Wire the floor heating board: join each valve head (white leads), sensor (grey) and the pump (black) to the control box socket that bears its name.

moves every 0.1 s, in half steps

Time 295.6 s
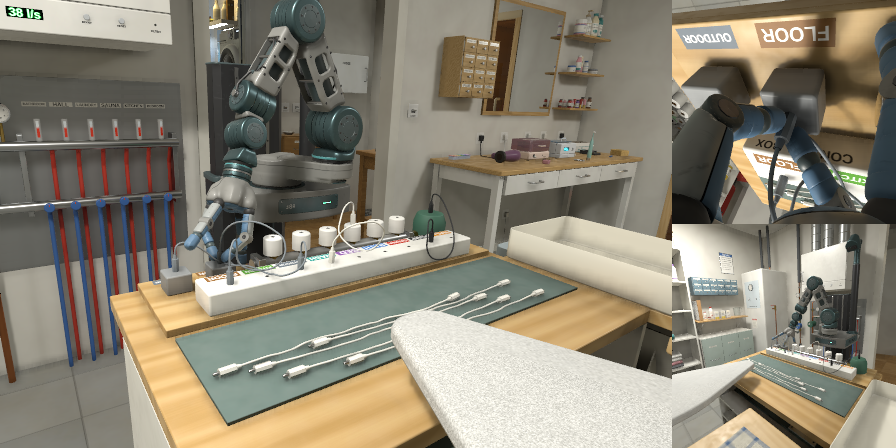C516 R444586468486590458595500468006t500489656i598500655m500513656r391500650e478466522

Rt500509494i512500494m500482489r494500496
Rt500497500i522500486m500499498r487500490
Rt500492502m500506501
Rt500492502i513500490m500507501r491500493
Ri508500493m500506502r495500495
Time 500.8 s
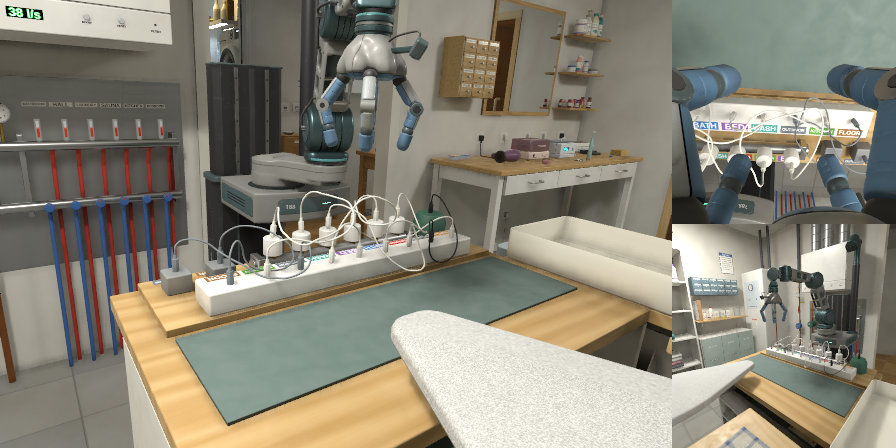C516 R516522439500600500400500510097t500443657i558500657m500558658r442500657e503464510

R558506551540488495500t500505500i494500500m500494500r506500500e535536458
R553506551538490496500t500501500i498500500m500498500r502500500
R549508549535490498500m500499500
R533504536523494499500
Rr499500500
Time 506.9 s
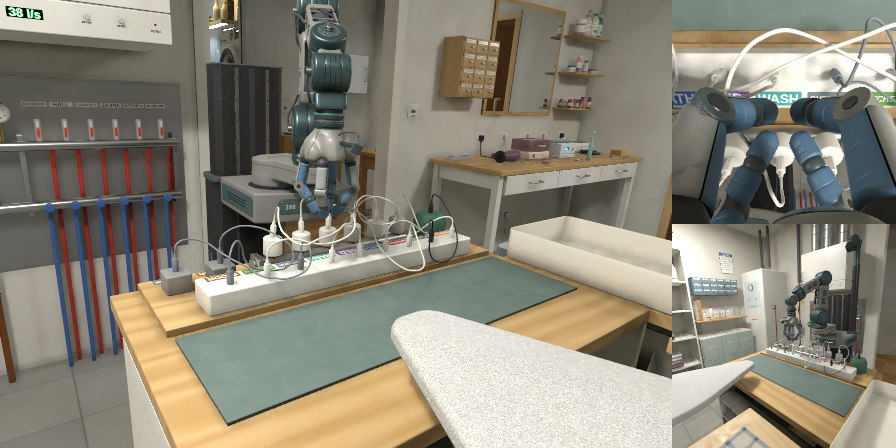C516 R498563471500600500402500519022t500480657i520500657m500520657r480500657e489459532

R511568498e520498451
R513548494e527502458
R516534492e525504469
R510518493e513504484
Re505502497
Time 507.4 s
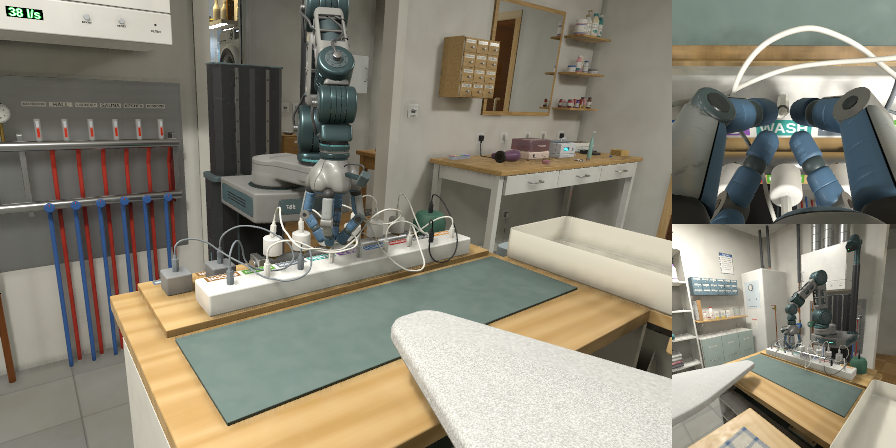C516 R501575470500600500402500519022t500480657i520500657m500520657r480500657e494460522

R500500500
hold
hold
hold
R500498500500516500500t500497500i502500500m500502500r498500500
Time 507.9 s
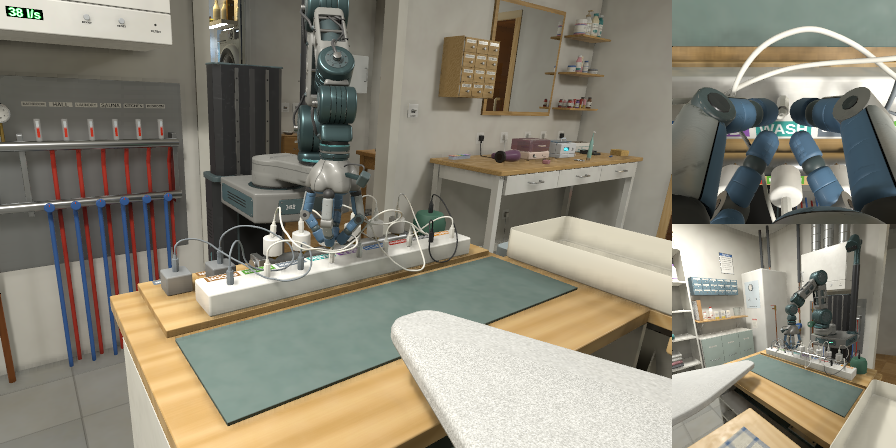C516 R501574470500600500402500520022t500480657i520500657m500521657r480500657e494460522

R502496499500532500500e513500506
R502496499500538500500t500496501
R503498501500538500500
R500502500500536500500
R500506500500532500500t500501500
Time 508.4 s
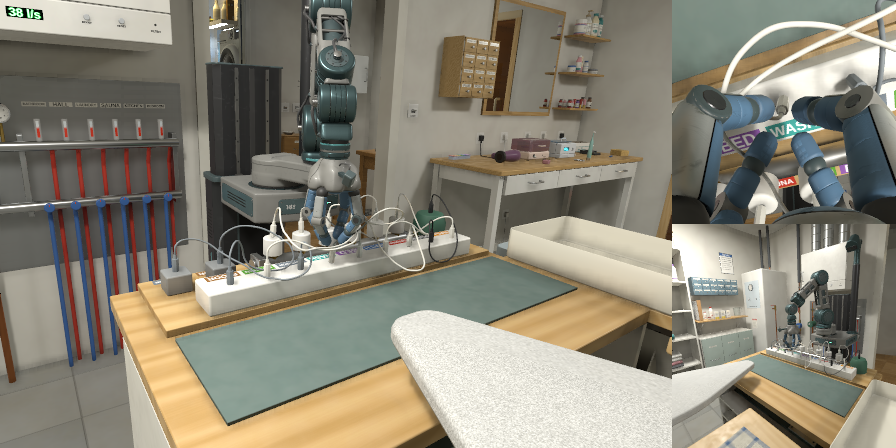C516 R502574470501600500414501551028t500476658i522500657m500522657r478500657e496460523

R500504500500518500500
R500502500500506500500
R500500500
hold
hold
R500510500t500503499i497500499m500497499r503500499
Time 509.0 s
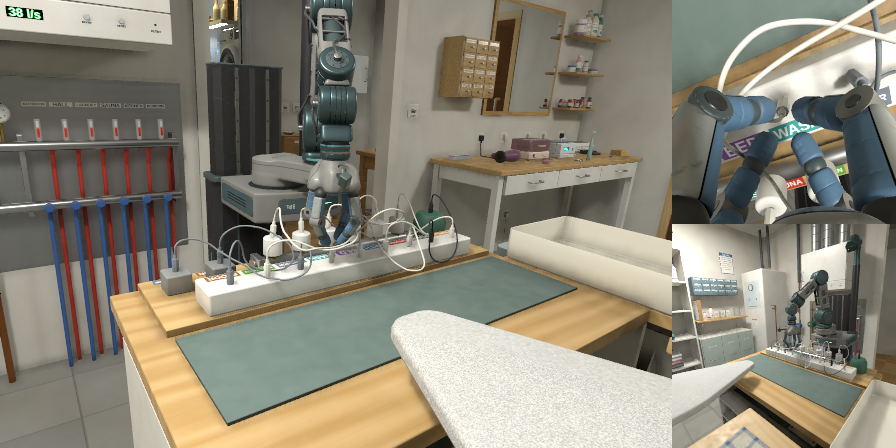C516 R502575470501600500417501556026t500478658i522500657m500522657r478500657e496460522

R500520500t500507497i491500496m500491496r509500496
R500526500t500503499i497500499m500496499r504500499
R500526500t500505498i492500497m500492497r508500497
R500526500t500499501i501500501m500501501r499500501e508508480
R499522498t500497501i504500502m500504502r494500502e511508483
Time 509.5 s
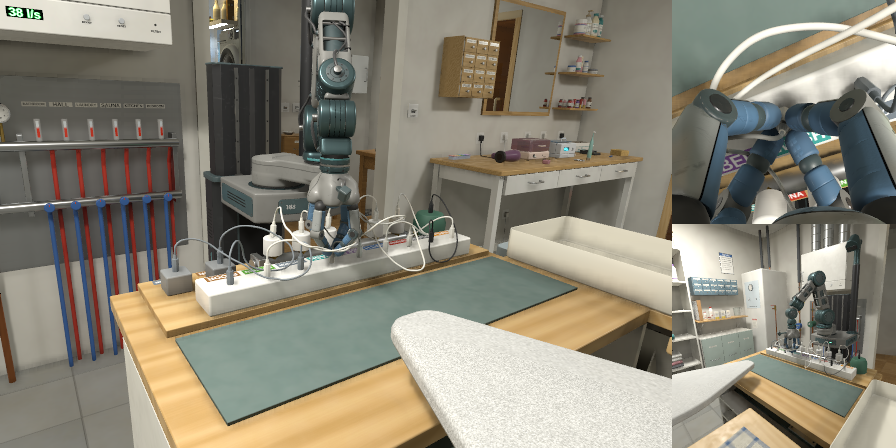C516 R502581470501600500417501556014t500483656i516500655m500515655r485500655e497461517

R500514500t500496502r492500504
Ri504500502r493500503
Rm500502501
Rr497500501
hold
Rr499500500
Rt500505500i495500500m500495500r507500499
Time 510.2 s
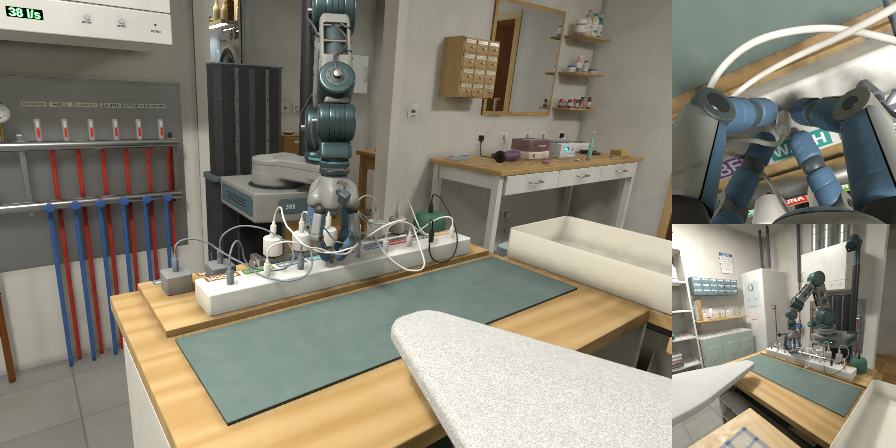C516 R502583470501600500417501556022t500480658i521500657m500520657r477500659e498462516

hold
Rt500505500i495500500m500495500r507500499
Rt500505500i495500500m500495500r506500500
Rt500501500i495500500m500495500r505500500
Ri499500500m500497500r503500500
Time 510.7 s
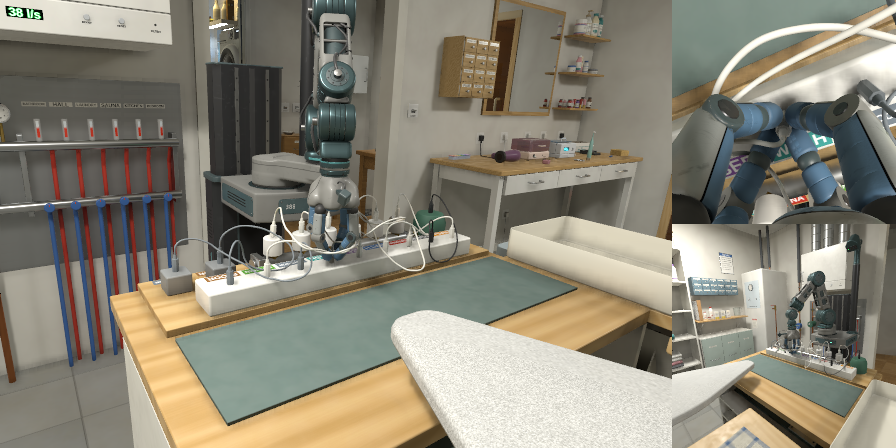C516 R502582470501600500417501556010t500485658i515500658m500514658r486500658e498462516

Rt500507497i492500496m500492496r508500496
Rt500512495i485500492m500486492r514500492
Rt500515492i480500488m500481488r519500488
Rt500514493i481500489m500481489
Rr518500489
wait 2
R499500498t500519488i472500482m500473482r527500482
Rt500525484i465500474m500465474r535500474
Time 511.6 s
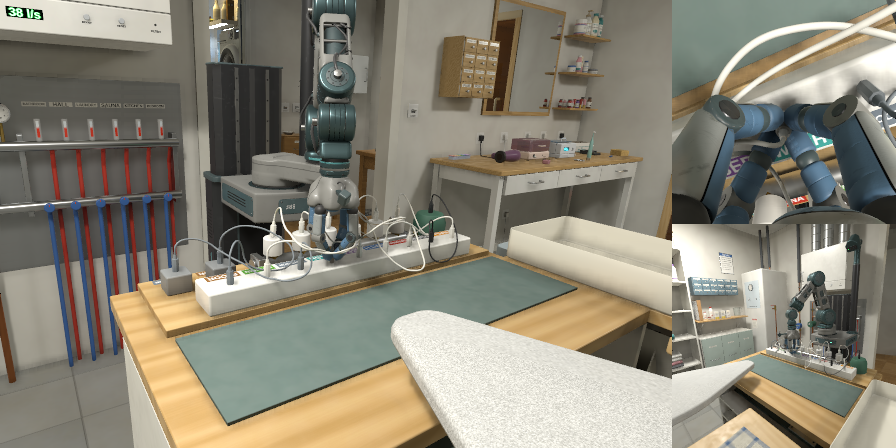C516 R502583470501600500417501556007t500487657i513500657m500512657r487500657e498462516

R499504498t500525483i464500473m500464473r535500473
R499508498r535500473
R499510498
R499514498
hold
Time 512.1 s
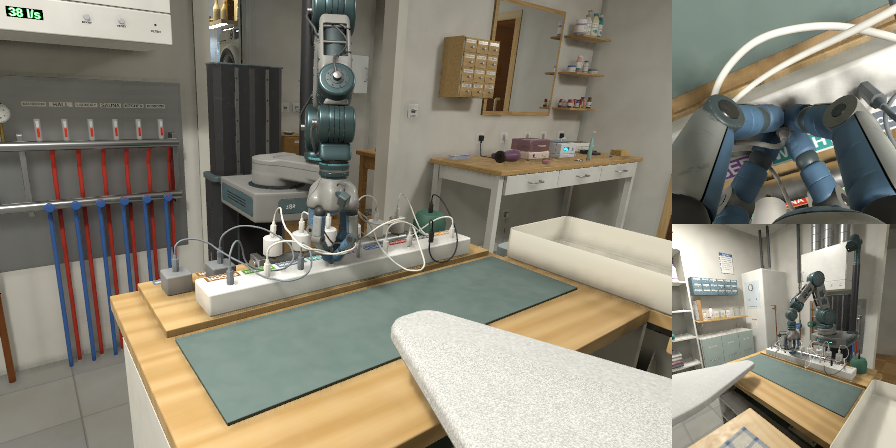C516 R502583470501600500417501556006t500487657i513500657m500512657r488500657e498462515

hold
R499506498
R499502498
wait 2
R499502498t500524484m500465473r535500474
Rt500517489i474500481m500474481r526500482
Rt500502497i493500494m500493494r506500495
Rt500492500i508500500m500508500r492500500
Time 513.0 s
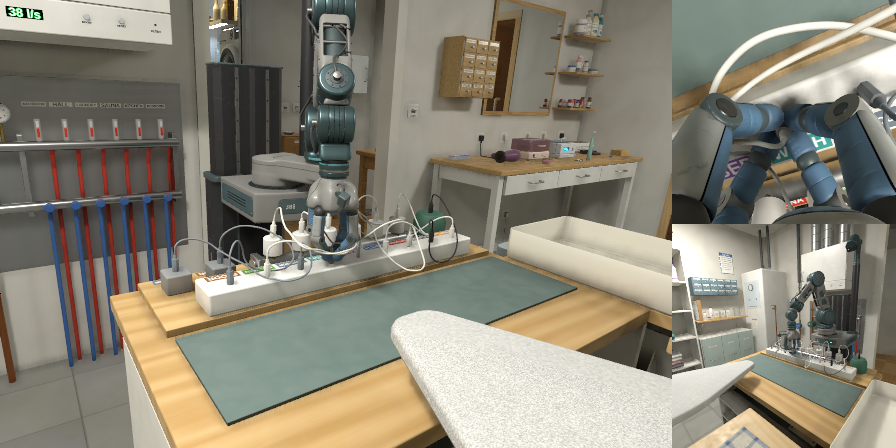C516 R502583470501600500417501556009t500486656i514500656m500513656r486500656e498462515

Rt500491501i510500501m500510501r490500501
Rt500491502i510500502m500511502r490500502
Rt500494501i505500501m500505501r492500501
Rt500496501i501500500
hold
Rt500499500i498500499m500498499r499500500
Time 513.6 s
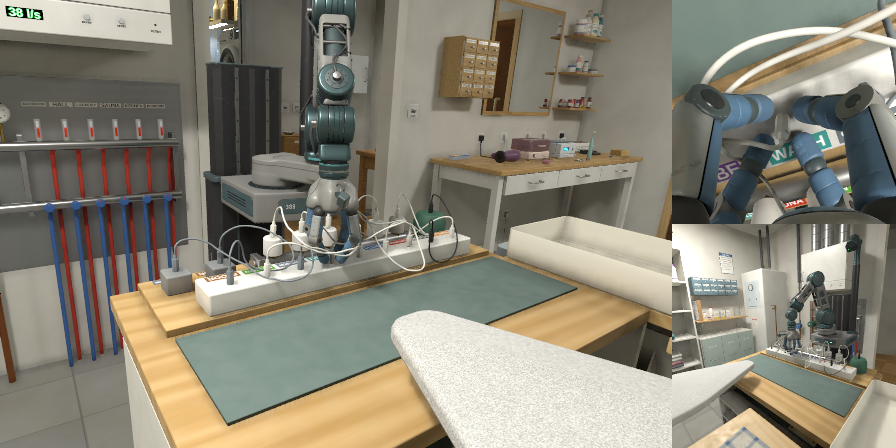C516 R501584469501600500417501556029t500475658i523500658m500523658r475500657e498462515

Rt500506497i492500496m500491496r508500497
R501498502t500510496i486500494m500486494r515500494
Rt500513494i482500491m500482491r519500491
R500488500
R500478500t500501500i496500499m500496498r503500499
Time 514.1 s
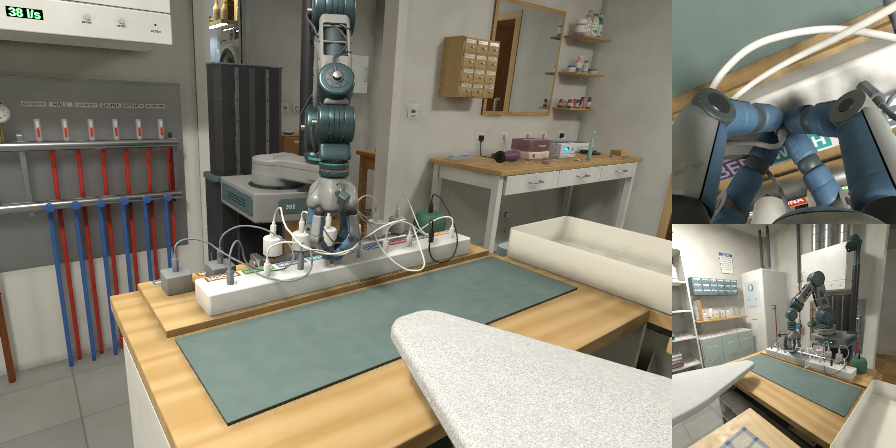C516 R502583470501600500417501556009t500485653i513500653m500513654r486500653e498462515

R500464500t500495503i505500502m500505502r495500502
R500458500i505500503m500505503r495500503
R500474500t500494503i510500504m500510504r492500504
Rt500496502
hold
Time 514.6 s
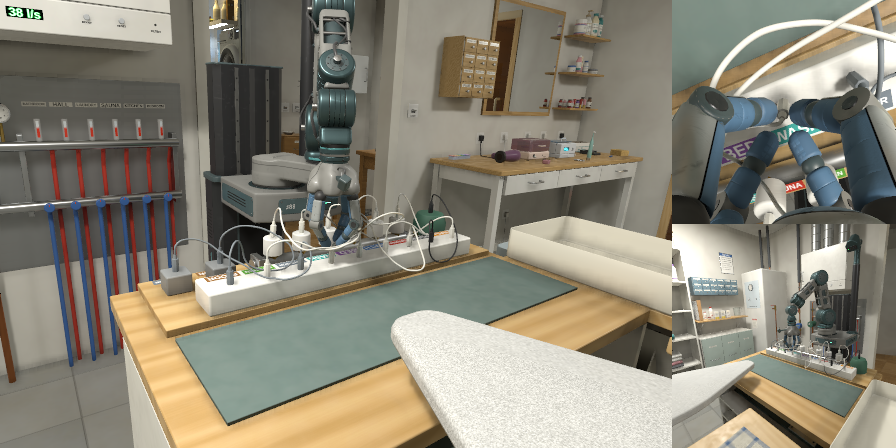C516 R502576470501600499417501556023t500478657i520500657m500520657r479500657e498460521

hold
hold
R497460499500498500500
R494418502500496500500
R487394506501494502500
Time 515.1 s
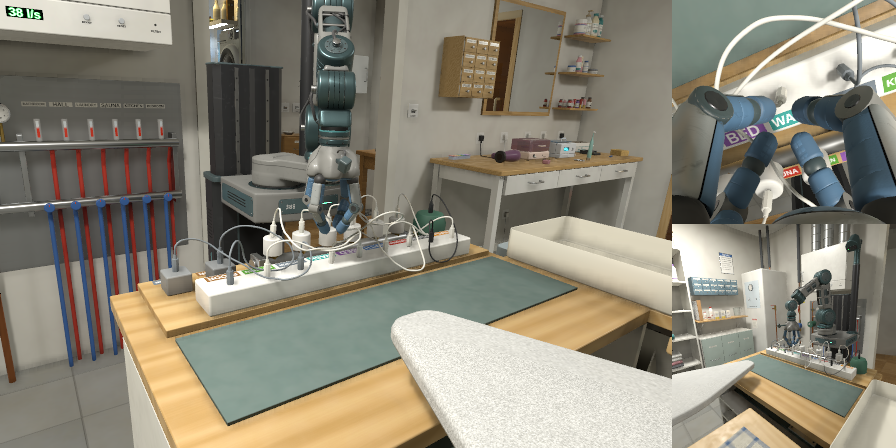C516 R501565470501600499416501554026t500477658i522500657m500522657r478500657e497459528

R477394508504490502500
R454406511508488504500
R433426518512486507500t500501500
R413460529514484507500
R403492538516484506500
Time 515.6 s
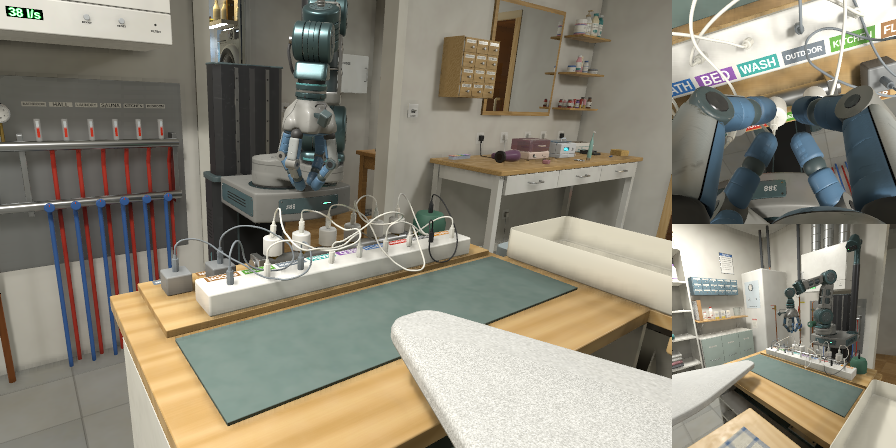C516 R485547475496600506410494543025t500478658i522500657m500522657r478500657e495459539

R406518543513486506500
R419536544509488506500
R447552535505492504500
R472556523e503498483
R489536509e506498484
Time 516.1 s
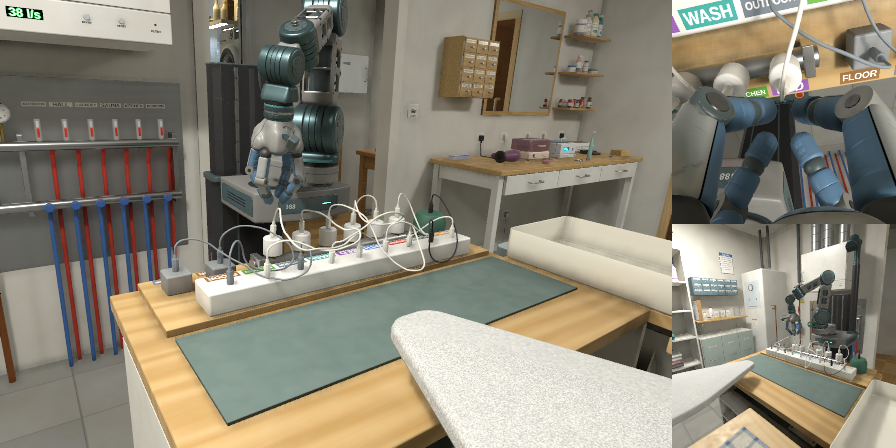C516 R470558484493599512407489536025t500478658i522500657m500522657r478500657e493460538

R498512504
hold
hold
hold
R500512500t500503499i497500499m500497499r503500499
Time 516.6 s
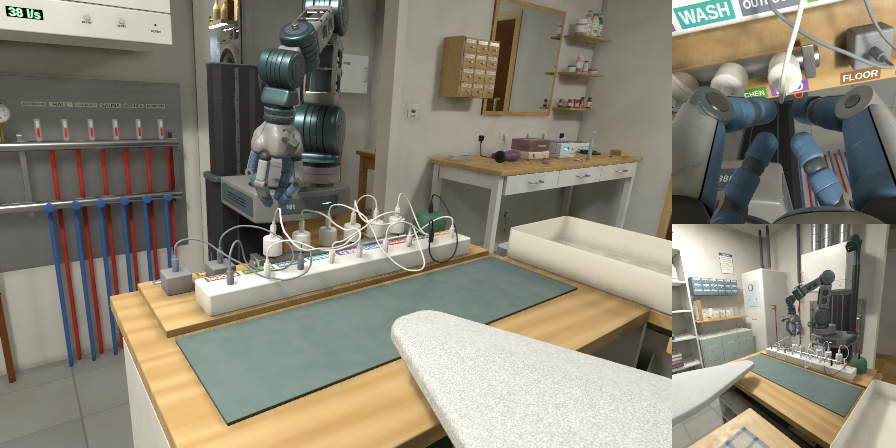C516 R470558484493599511407489536025t500478658i522500657m500522657r478500657e494460537

R499522498t500506498i492500497m500493497r508500497
R499526498t500502499i497500499m500498499r502500499
R499524498t500498501i501500501m500501501r499500501e504498481
R500524500t500497501e506498479
R502526499e502500482
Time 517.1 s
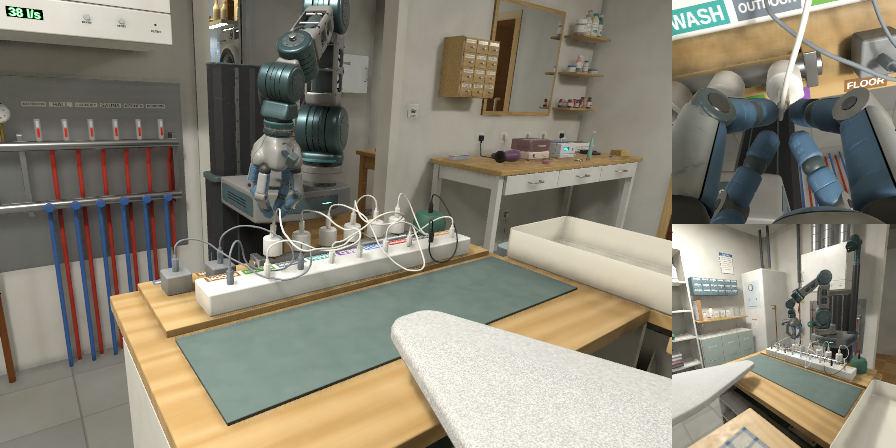C516 R470565484493599512407489536022t500480657i520500657m500520657r480500657e494459532

R499526498e498500482
R499524498e498500482
R500524500e498500482
R500526500e498502482
R499526498e497502481
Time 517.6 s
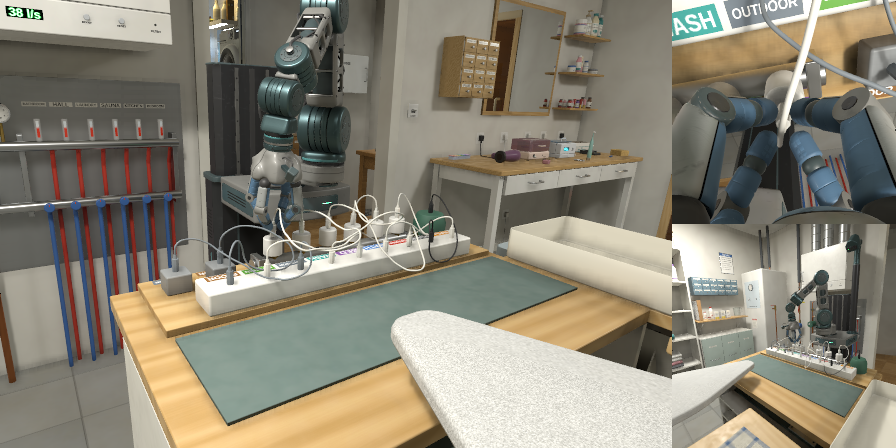C516 R470572484493599512407489536022t500480657i520500657m500520657r480500657e493459527

R499522498e497504481
R499514498
hold
hold
hold
Rt500505500i495500500m500496500r505500500
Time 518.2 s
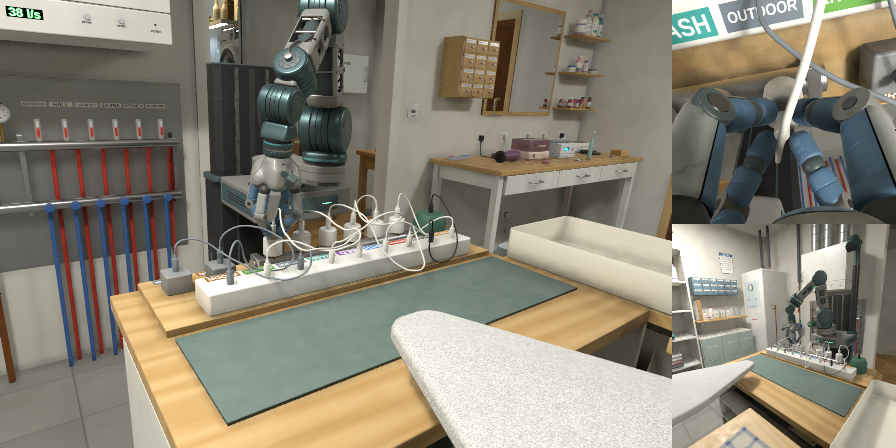C516 R469575483493599511407489536022t500480657i520500657m500520657r480500657e493460524

hold
Rt500505500i495500500m500495500r505500500
Rt500505500i495500500m500495500r505500500
Rt500505500i495500500m500495500r500500499
Rt500500499i497500500m500495500r499500500
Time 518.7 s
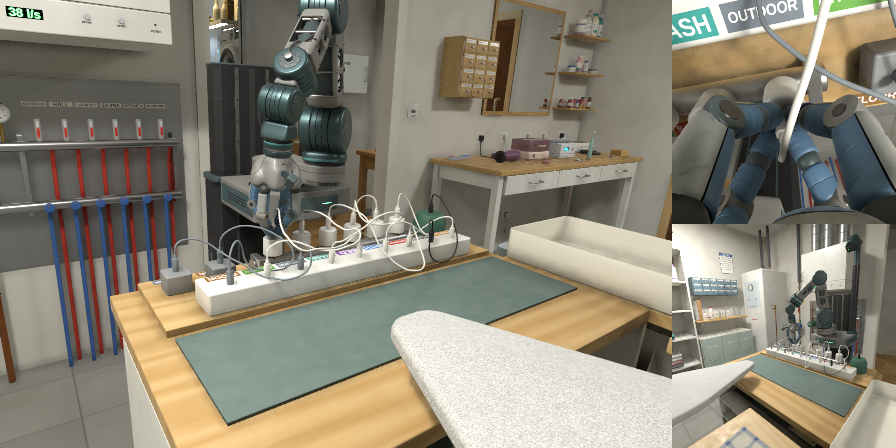C516 R469574483493599511407489536010t500486658i514500658m500515658r484500658e493460524

Rt500505497i494500496m500494496r508500496
Rt500508495i489500493m500489493r514500493
Rt500510495i487500492m500488492r515500493
hold
Ri488500494r513500494
Rt500508496m500489494
hold
Rt500510495i485500492m500486492r516500492
Rt500516491i477500485m500478486r524500485
R498500501t500517490i475500483m500475484r526500483
R498506501t500517490
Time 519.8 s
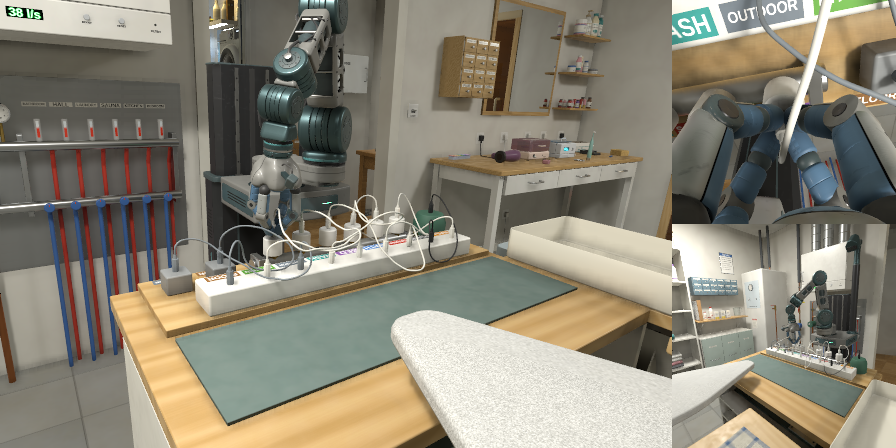C516 R469575484493599511407489536007t500487657i512500657m500513656r487500657e493460524

R498510501
R498510501t500519489i472500481m500472481r529500481
Rt500521487i469500478m500469478r532500477
R498504501t500523485i466500475m500466475r535500474
R498500501e509504503
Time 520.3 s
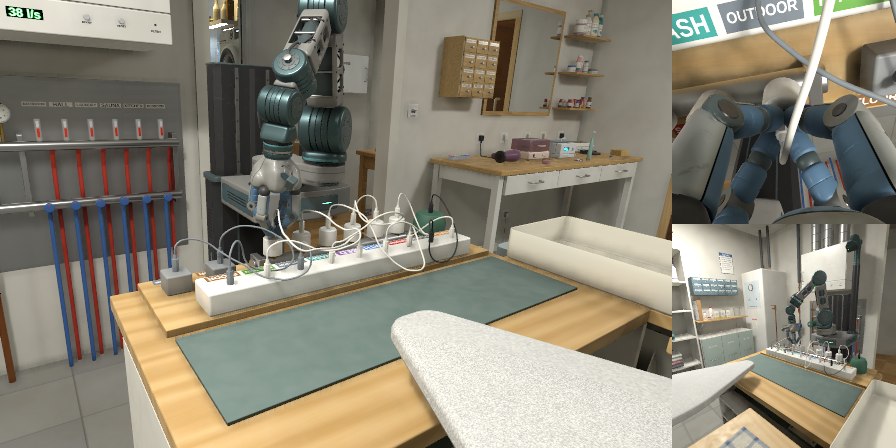C516 R469575484493599511407489536007t500487656i512500656m500513656r487500657e492460524

R498498501
hold
Rt500521487i469500478m500469478r532500477
Rt500523485i466500474m500466475r535500474
hold
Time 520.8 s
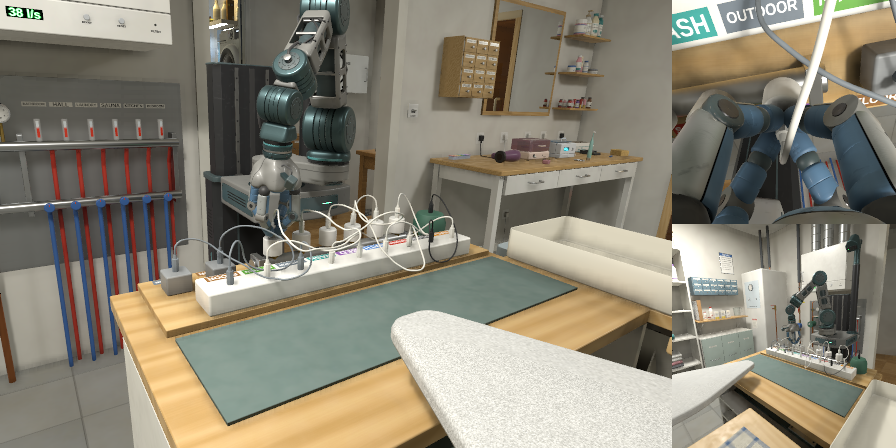C516 R469575484493599511407489536007t500487656i512500656m500513656r487500657e493460524

Rt500512493i481500489m500482489r519500489
Rt500499500i501500500m500501500r499500500
Rt500498500i502500500m500502500r498500500
Rt500496500i504500500m500504500r496500500
Rt500494500i507500500m500506500r494500500
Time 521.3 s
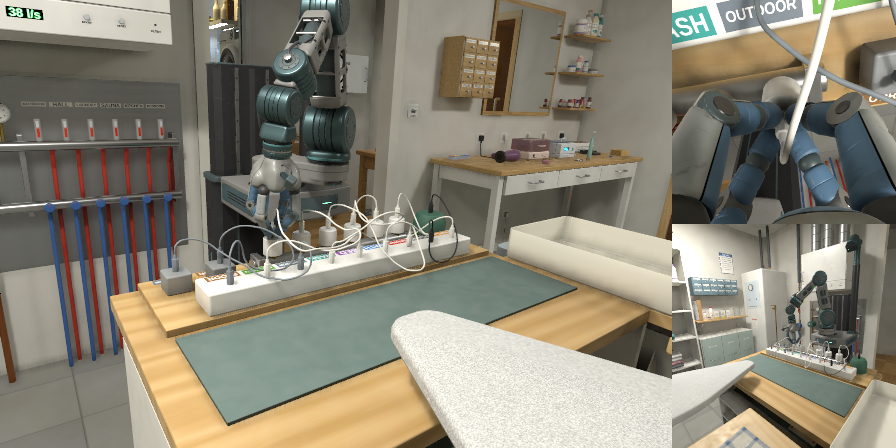C516 R469575484493599511407489536014t500483657i516500657m500516657r483500657e494460524

R500500500500498500500t500493500i507500500m500506500r493500500
Rr496500500
Rt500498500r498500500
hold
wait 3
R500494500
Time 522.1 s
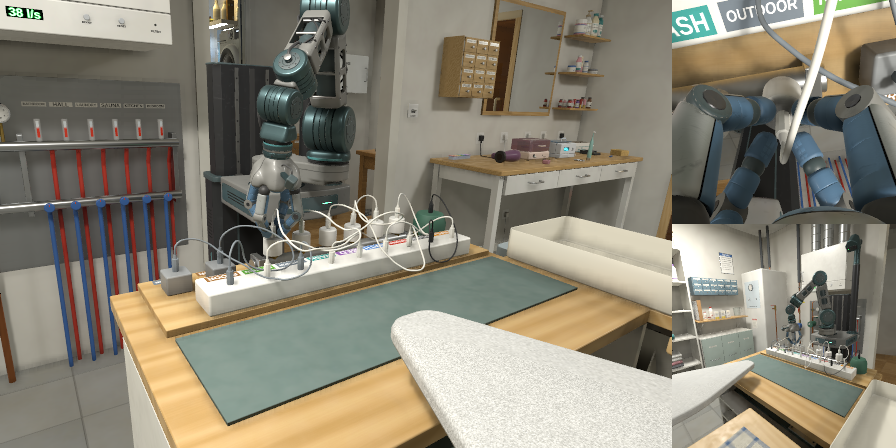C516 R469575484493599511407489535025t500478657i522500657m500521657r478500657e494460524

R501482502
R501468502
R500456500
R500446500
R501438502502498499500
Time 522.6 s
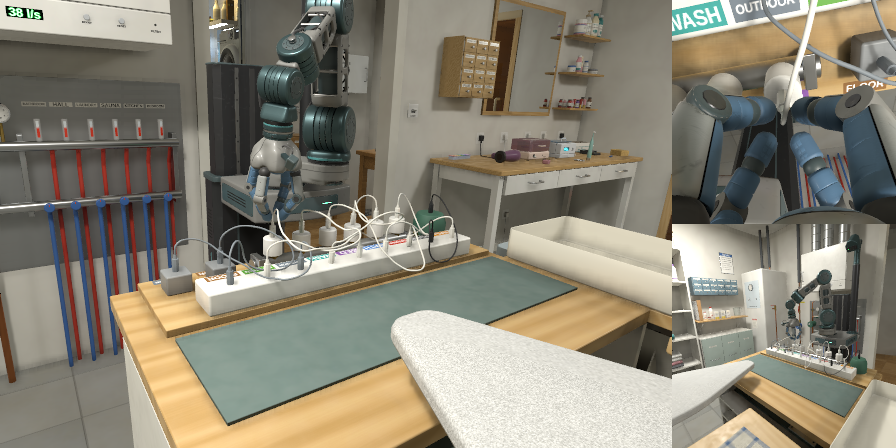C516 R469566484493599511407489535025t500478657i522500657m500521657r478500657e496459531

R509436513502492499500
R521440532502486499500
R538454542503480498500
R554478541503478498500
R557496532503480498500
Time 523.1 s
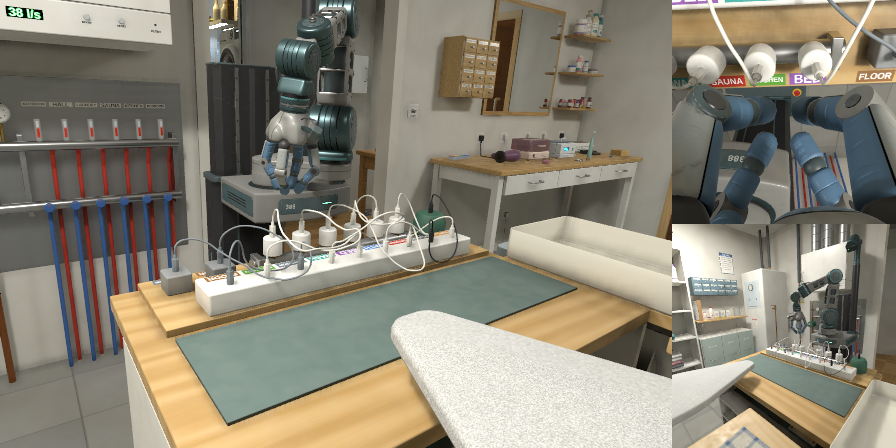C516 R478553492492599511403490520025t500478657i522500657m500521657r478500657e501459547

R550506522503484498500
R535506513502488499500
R517504503
hold
hold
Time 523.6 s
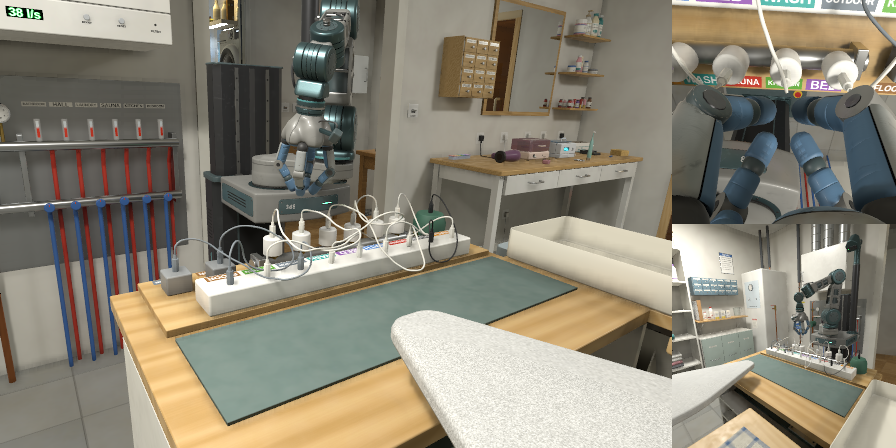C516 R485554494492599511401491513025t500478657i522500657m500521657r478500657e502459551

hold
R500512500501498497500t500501500i497500499m500498499r503500499
R500522500501496497500t500507497i487500495m500488495r513500494
R500528500500496500500t500502499i495500498m500496498r505500498
R499528498500496500500t500508497i487500494m500487494r513500494
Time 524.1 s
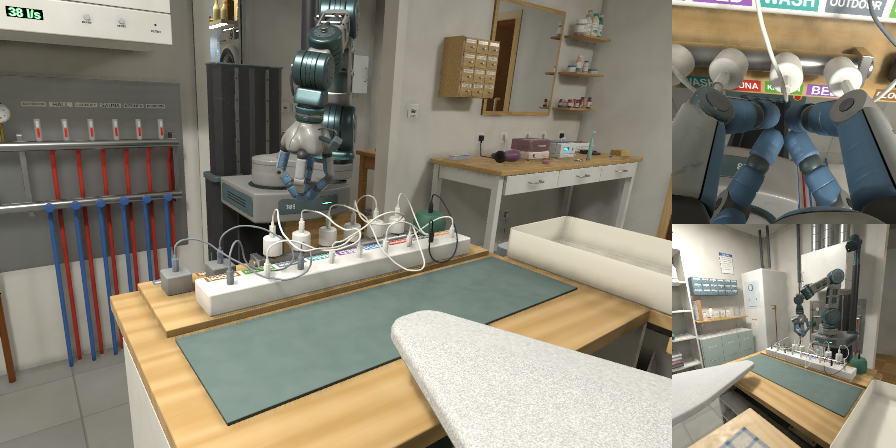C516 R485559494493599511401491511014t500482655i514500654m500515654r486500654e502459549

R500528500500494500500t500498501i502500501m500502501r498500501
R499528498500494500500t500504498i493500497m500493497r507500497
R500526500500494500500t500495503i509500504m500508504r491500504
R500526500499494498500i508500504r492500504e505500482
R499528498499494498500e506502479
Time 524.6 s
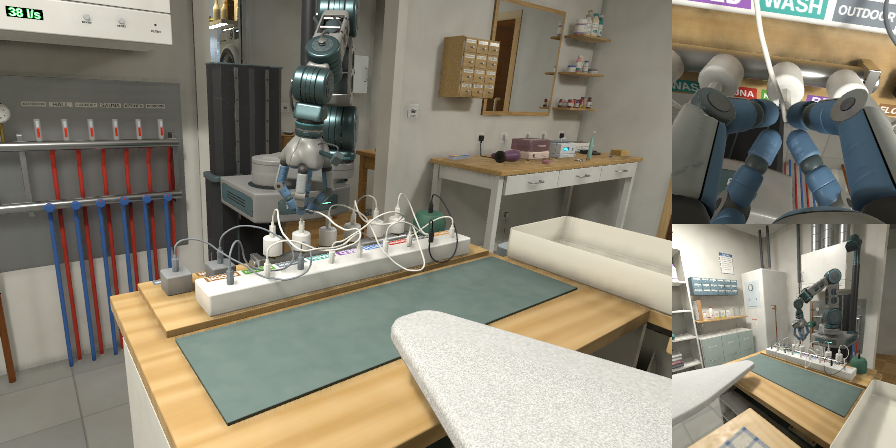C516 R484566494493599512400492505019t500480657i518500656m500518656r482500656e502459544

R501528502500494500500t500499501e499504481
R499528498500496500500e498504482
R498528497500496500500
R501526502500494500500
R502524499500494500500
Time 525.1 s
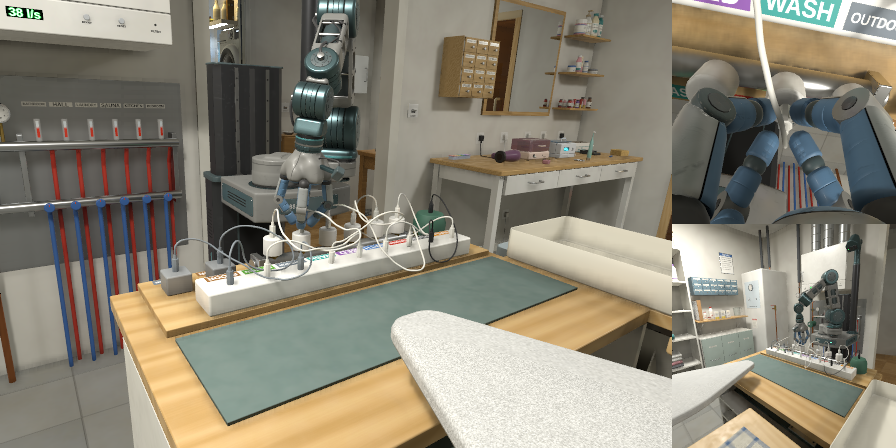C516 R485573494492599512400492501022t500480658i520500657m500520657r480500657e501460539

R499516498
hold
hold
R500500500
hold
Rt500505500i495500500m500496501r505500500
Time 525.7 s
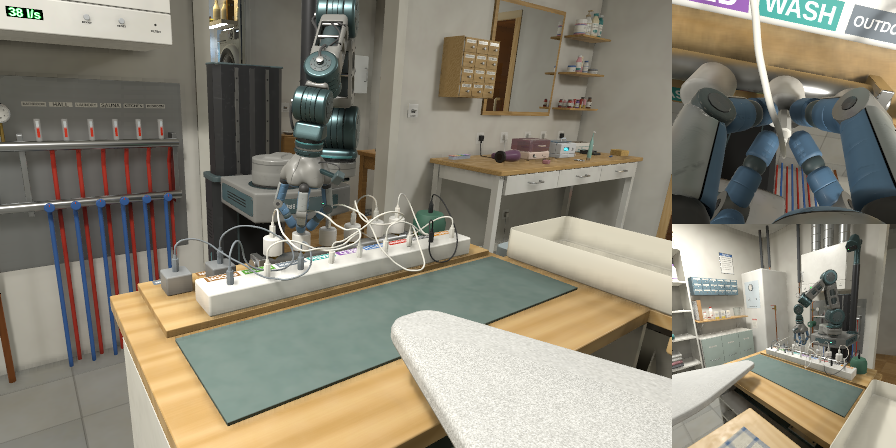C516 R484575494492599512400492500021t500480658i520500657m500520657r480500657e501460537

hold
Rt500506500i495500500m500496500r505500500
Rt500506500i495500500m500494500r505500500
Rt500501500i497500500r505500500
R500500500t500502499i499500499m500499499r501500499
Rt500506497i492500496m500493496r507500496
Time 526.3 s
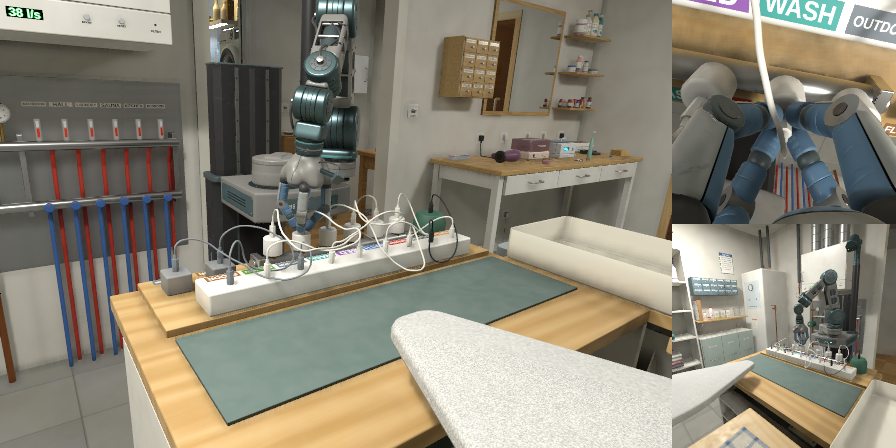C516 R484575494492599511400492500011t500485658i515500658m500515658r486500658e501460537

Rt500511494i485500492m500486492r514500492
Rt500514492i481500489m500482489r518500489
Rt500513493
Rr517500490
Rm500483490
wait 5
R499498498
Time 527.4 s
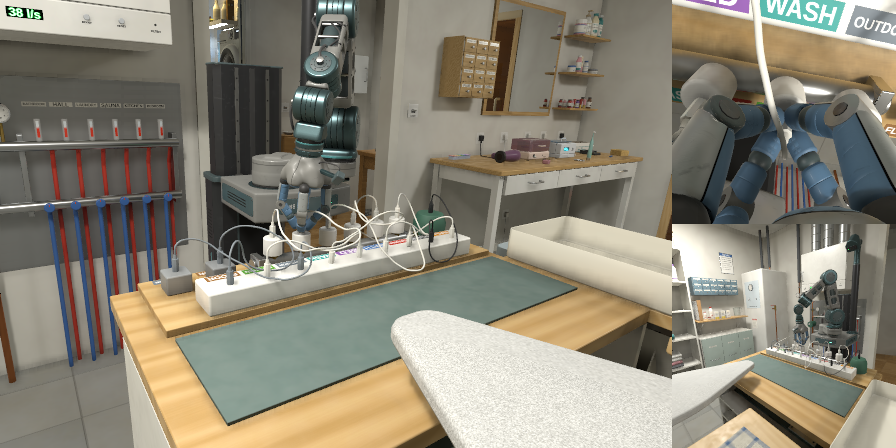C516 R485575494492599511400492500008t500487657i514500657m500514657r487500657e501460537

hold
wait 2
Rt500518489i473500482m500474483r526500483
R498498501t500524484i465500474m500466475r534500475
R498502501m500466474r534500474
R498508501m500466474
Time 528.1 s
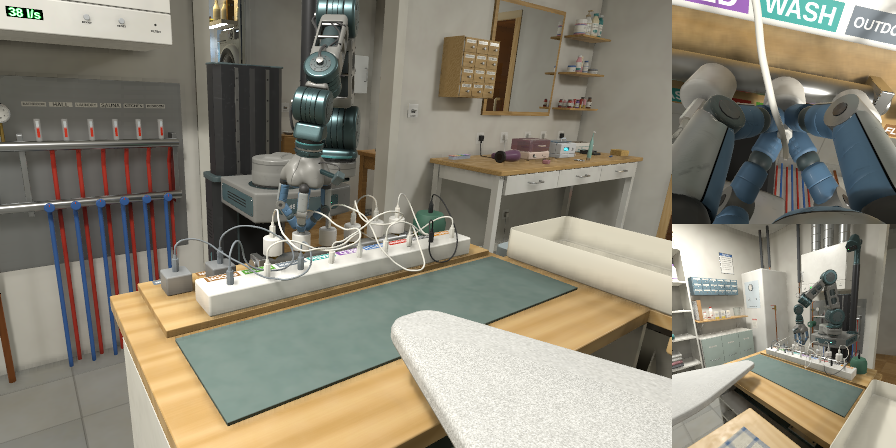C516 R484575494492599511400492500006t500488657i513500657m500513657r488500656e501460537

Ri465500474
hold
R500502500
R500498500
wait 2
Rt500518489i472500482m500473482r526500482
Rt500506497i490500495m500490495r510500495
Rt500499500i501500500m500501500r499500500
Rt500497500i503500500m500503500r497500500
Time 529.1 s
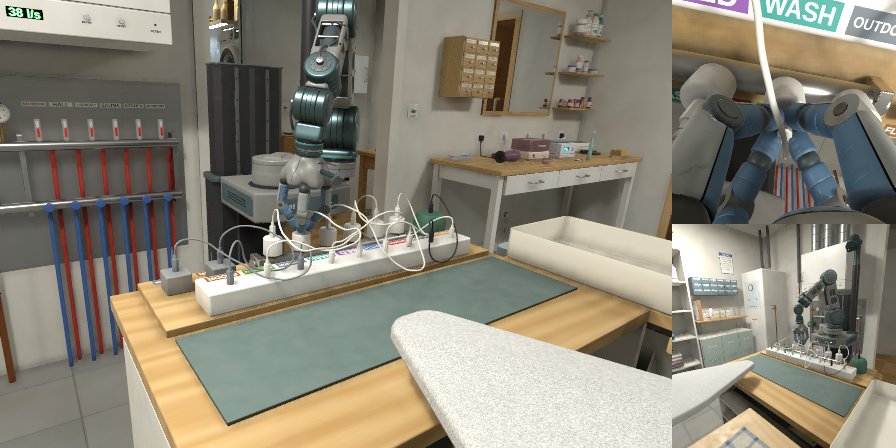C516 R484575494492599511400492500009t500486657i514500657m500514657r487500657e501460537

Rt500496500i505500500m500505500r495500500
Rt500492500i507500500m500508500r492500500
Rm500506500r494500500
Rt500496500m500503500
Ri501500500
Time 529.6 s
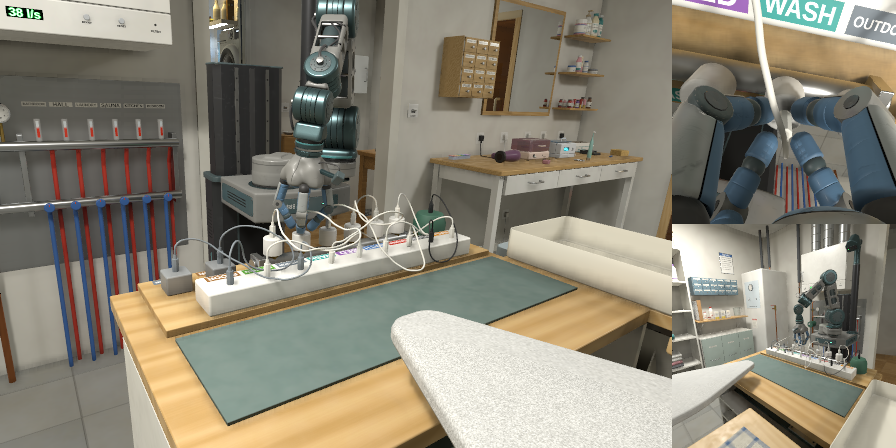C516 R484575494492599511400492500025t500478657i522500657m500522657r478500657e501460537

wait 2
R500498500
R500496500
R500488500
R500478500
R498462501
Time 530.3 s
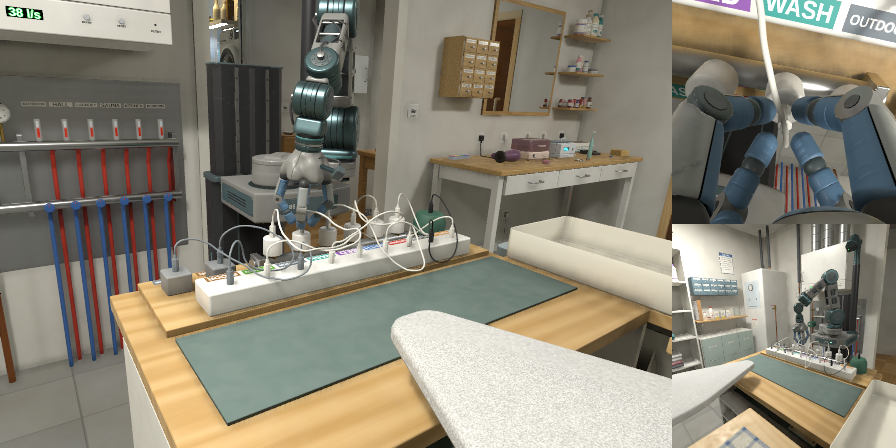C516 R484571494492599511400492500025t500478657i522500657m500522657r478500657e501460539

R498450501
R501440502502496499500
R504436507502492499500
R517442525502484499500
R532454541502476496500
